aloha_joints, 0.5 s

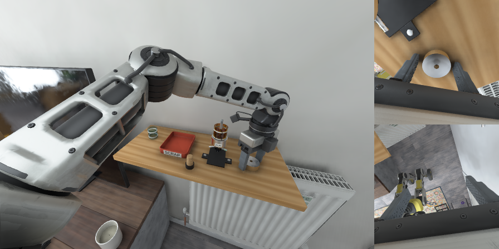R joints -4 146 18 67 142 -115 1, 341 -390 1299, 0 0 -100, 0 -100 0, 110. L joints 115 4 -120 72 -56 74 111, 493 2 964, 0 0 -100, 82 -57 0, 68. Torso joints 368. Base. Head 28 28. Camera 121 43 1270, 78 42 -47, 47 -88 0
[2.012, 0.073, -2.089, 1.259, -0.982, 1.294, 1.946, 0.62, -0.073, 2.550, 0.320, 1.162, 2.486, -2.011, 0.020, 1.00, 0.368, 0.000, 0.000, 0.000, 0.492, 0.488]

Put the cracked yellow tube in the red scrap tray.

[2.082, 0.080, -2.042, 1.215, -0.937, 1.399, 1.921, 0.62, -0.072, 2.550, 0.320, 1.162, 2.486, -2.011, 0.020, 1.00, 0.368, 0.000, 0.000, 0.000, 0.489, 0.488]
